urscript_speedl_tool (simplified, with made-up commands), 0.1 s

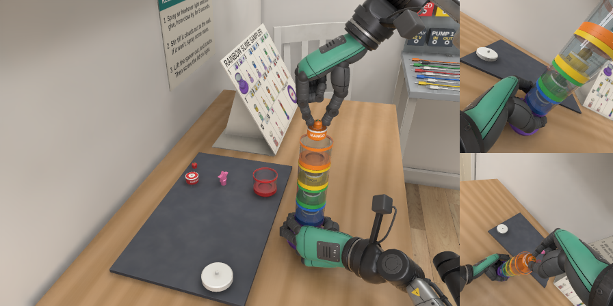R 135 280 550, 0 100 0, -100 0 9, 3, tips 15 33 125, 16 58 126, 7 44 67, -10 41 60, -21 40 54. L 134 520 563, -2 36 93, 100 -1 3, 39, tips 15 -16 124, 24 -68 125, 6 -73 125, -10 -44 55, -22 -42 51. Base. Camera 558, -2 53 85, 100 4 0

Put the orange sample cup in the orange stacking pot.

right: speedl(in_tool([0.002, -0.001, 0.098, -0.02, -0.04, -0.04]), a=5)
right: rq_move(255)
right: set_thumb([0.000, 0.000, 0.000])
right: set_index([0.000, 0.000, 0.000])
right: set_middle([0.000, 0.000, 0.000])
right: set_ring([0.000, 0.000, 0.000])
right: set_little([0.000, 0.000, 0.000])
left: speedl(in_tool([0.000, 0.000, 0.000, 0.00, 0.00, 0.00]), a=5)
left: rq_move(190)
left: set_thumb([0.000, 0.000, 0.000])
left: set_index([0.000, 0.000, 0.000])
left: set_middle([0.000, 0.000, 0.000])
left: set_ring([0.000, 0.000, 0.000])
left: set_little([0.000, 0.000, 0.000])
set_base([0.000, 0.000, 0.00])
